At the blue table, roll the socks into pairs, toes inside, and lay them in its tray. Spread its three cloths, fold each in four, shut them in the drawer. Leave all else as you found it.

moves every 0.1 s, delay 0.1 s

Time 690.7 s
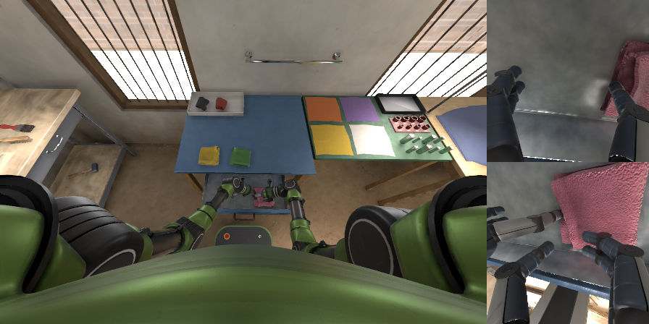C563 R525743317466594500594534500039t500471646i512528646m488528647e552653243 L497755325496600500600504498120t500568646i512431647m488432647e447653261 E500563

R509484505500501496500t500498500i500502500m500502500 L489480499t500494501i500505501m500506501
R508485505500501496500m500502500 L488480500t500499500i500500499m500501500
R508485506500501496500t500498500i500502500m500502500 L487481500t500496501i500503501m500503501
R508486506500502497500m500502500 L487483500t500501499i500500499m500500499
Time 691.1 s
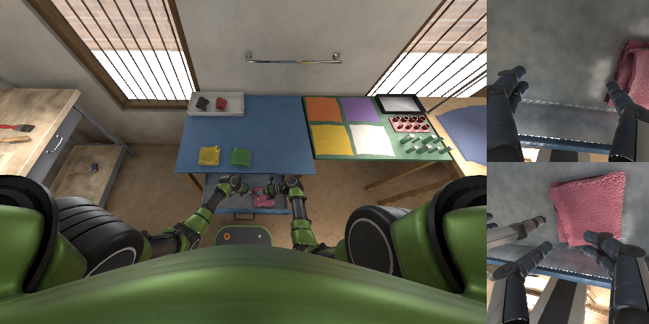C563 R528738319471596500596529499043t500469646i512529646m488530647e551653241 L494748325495600500600505498113t500565647i512434647m488435647e445653256 E500563

R507488505500501497500 L488486499t500499500i500502500m500501500
R504492503i500501500 L492492499t500494501i500505501m500505501
Lt500500499i500500499m500501500
Lt500495501i500504501m500504501
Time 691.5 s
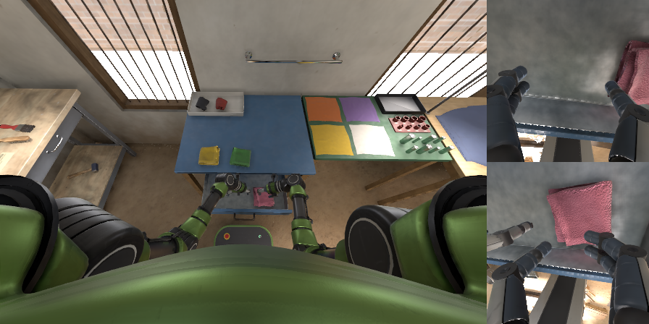C563 R530734321474596501596526498046t500468646i512531646m488531647e551653240 L490744325495600500600505498107t500562647i512437648m488438648e443653253 E500563

Lt500504499i500498499m500497499
R500500499 L500499499
Lm500497499
Lt500502499
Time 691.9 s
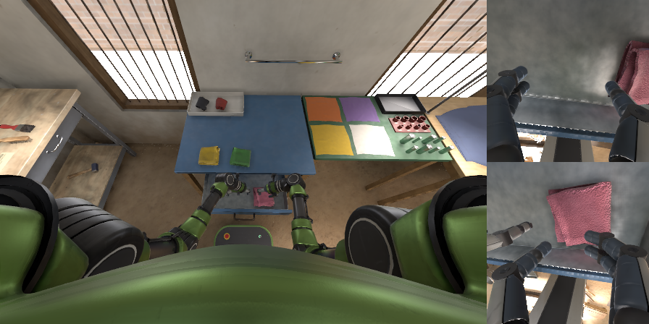C563 R530734321474597500596526498046t500468646i512531646m488531647e551653240 L490744325495600500600505498110t500564646i512437647m488437647e443653253 E500563

hold
R499502500 L500496499t500499500i500502500m500501500
R498506502 L499489500500501500500t500493501i500506501m500505501
R496510503 L499483500t500498500i500501500m500501500
R496513504 L499479500t500493501i500504501m500504501
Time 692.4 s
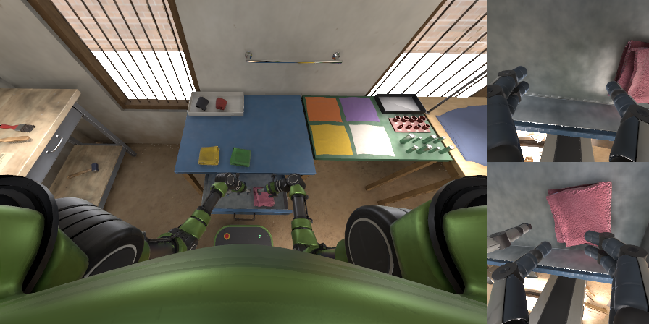C563 R530735321474597501597526498046t500468646i512531646m488531647e551653241 L490742325495600500600505498109t500563646i512438647m488437647e442653252 E500563

R495515504 L499477501500501500500t500500499i500500499m500499500
R495517504 L499476501500501499500t500495500i500504500m500503500
R495518504 L498475502t500501499i500499499m500498499
R495519503 L498476502500501499500t500502500i500499500m500501499
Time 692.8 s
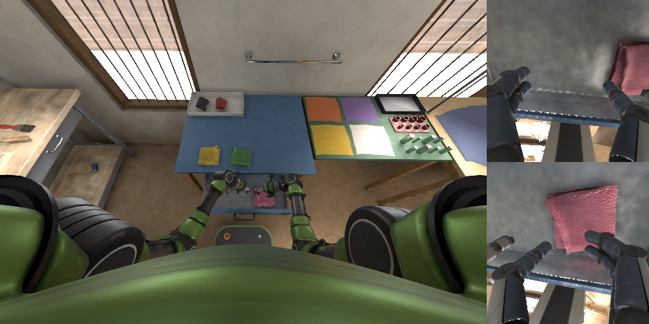C563 R529740323474597500597526498046t500468646i512531646m488531647e552653245 L490735326495600500600505497102t500559646i512441647m488439648e442653250 E500563

R495519502 L499476503t500501500i500501500m500498499
R495519501 L499477503500501500500i500501500m500502500
R495519499 L500478504500501500500i500501500m500501500
R496518499 L500480504500502500500t500495501i500503501m500504501
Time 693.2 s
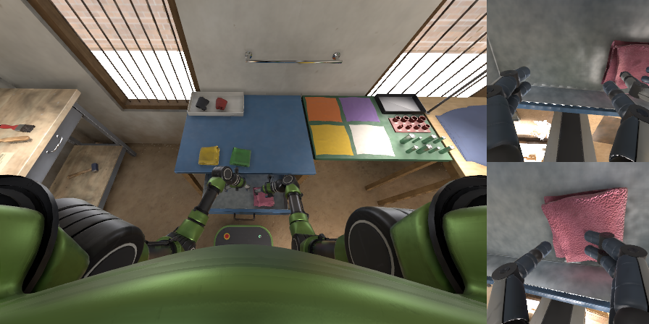C563 R527747324474597500596526498046t500468646i512531646m488531647e553653249 L489726327496600500600504496102t500560646i512441647m488439647e441653249 E500563

R496516499 L500482507499502499500t500498500i500503500m500503500
R497514499 L501483511499502499500t500498500i500502500m500502500
R498511499 L502484516500502499500t500495500i500505500m500504500
R499506499 L503484521500502500500t500501500i500499500m500499500
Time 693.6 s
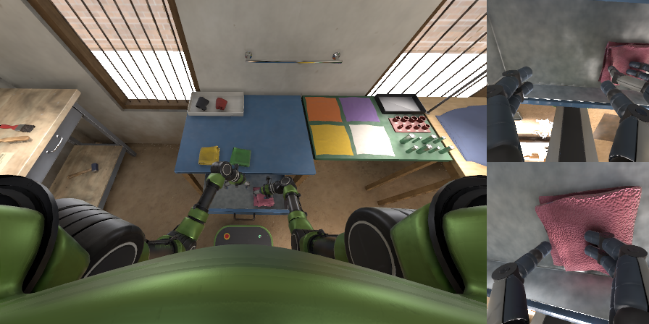C563 R526753324474597500597526498046t500468646i512531646m488531647e553653253 L490720329497600500600503493096t500557646i512444647m488443647e442653251 E500563

R501503499 L503485526500502500500t500497500i500503500m500503500
R503501499i500501501 L503486529500502500500t500500499i500501500
R507501499 L503488531500503499500t500498499i500503499m500504499
R511501499 L504489533i500501500m500501500
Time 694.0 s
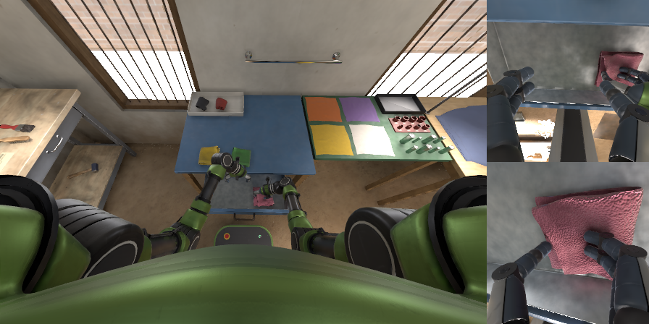C563 R526754324474597501597526498045t500468646i512530646m488530646e553653254 L491715338497600500600503491092t500554646i512446647m488445647e445653259 E500563

R515501498i500503501 L504492532500502499500t500494500i500505500m500504500
R517501498m500503501 L504494531500502500500t500497500i500502500m500502500
R518501498i500504501m500504501 L503497529500502500500t500494500i500505500m500505500
R518501498i500505501 L503498528t500501500i500501500m500501500
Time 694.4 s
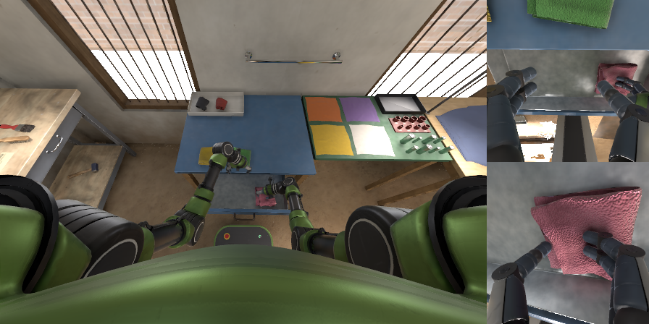C563 R530754324474597501597526498044t500468646i512529646m488529646e553653254 L492712349498600500599502488084t500550645i512450647m488449647e448651269 E500563

R516501498m500505501 L503500527t500501500m500501500
R512501499i500505501 L503500526501501500500
R508501499i500506501 L502501526501502500500m500501500
Rm500505501 L502502525
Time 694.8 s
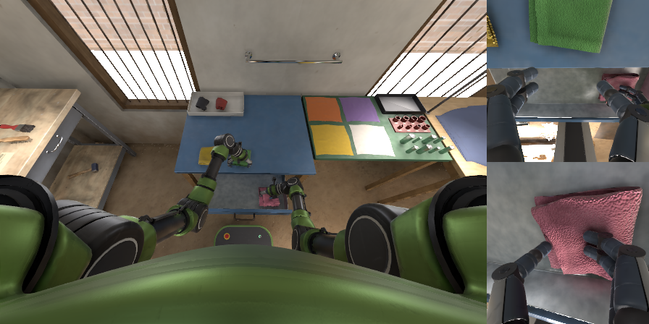C563 R536755323474597501596526498044t500468646i512529646m488530646e554653255 L493712359498600500599502487083t500550645i512451647m488450647e451649279 E500563

R502498499 L502503525t500499500i500501500
R501492499m500505501 L502503524500501500500m500501500
R500483499500500499500i500505501m500505501 L502504523t500497500i500502500m500502500
R498474499500500497500m500504501 L502504522500501499500t500499500i500501500m500501500
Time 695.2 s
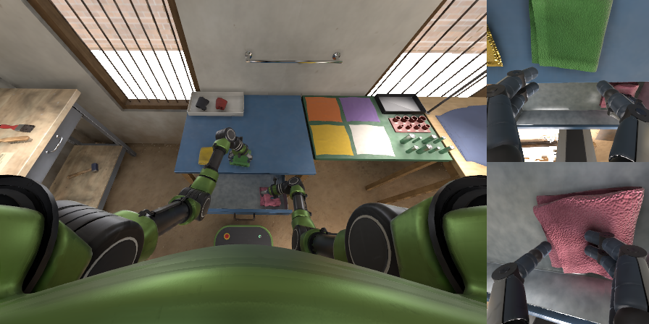C563 R537754323474597501597526498047t500468646i512532647m488532647e554653254 L494713368498600500599502485082t500550645i512451647m488451647e453645288 E500563

R497465498500500495500i500501500m500501500 L501505520t500497500i500502500m500502500
R495457499500500493500i500497500m500497500 L501505519501501500500t500500501i500501500m500501500
R496457499500501493500i500496499m500496499 L501506518t500499500
R497462499500500493500 L501506517500501500500t500501500
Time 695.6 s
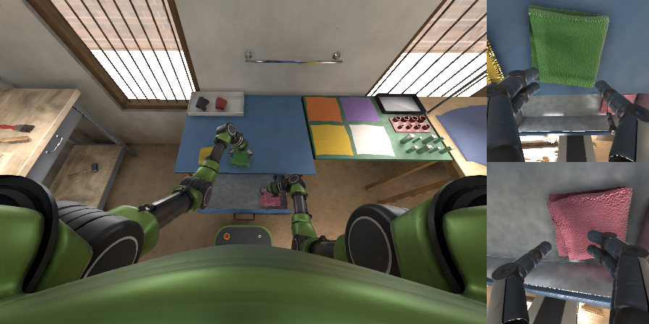C563 R536743323479598501598521498049t500468646i512534647m488534647e552653246 L495715375499600500599501484078t500548645i512453647m488452647e455640297 E500563

R498473499500500495500 L501505514
L500503508
hold
hold
